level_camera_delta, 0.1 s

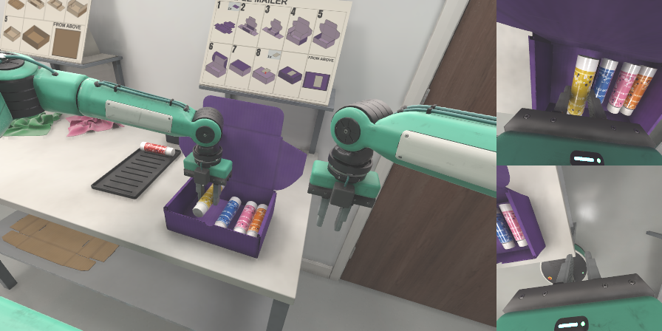R 187 357 355, 1 100 0, 95 -1 -30, 24. L -75 451 512, 0 100 0, 95 0 -31, 33. Base. Camera 521, 4 55 83, 100 -7 0

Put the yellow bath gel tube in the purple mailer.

R500500500 L502536500500500500468 B500500500
